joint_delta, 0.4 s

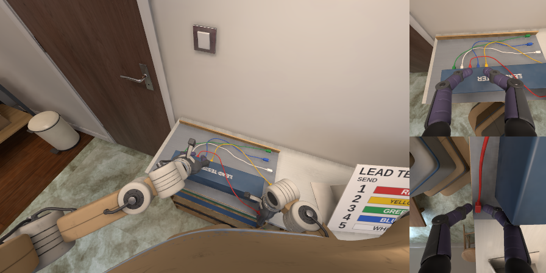R joints -26 4 -7 112 -4 -86 48, 182 -257 35, 0 -1 -100, 81 -58 0, 19, tips 0 -18 146, 0 18 146. L joints 31 10 -76 101 3 -67 137, 389 -50 198, 60 -39 -70, -55 -84 0, 19, tips 0 18 146, 0 -18 147. Torso joints 658. Base. Camera 85 -16 738, 58 -12 -81, -20 -98 0

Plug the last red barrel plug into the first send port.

R503504498474496528492501t500500500i500500500 L500500500500500500500499t500500500i500500500 B500500500
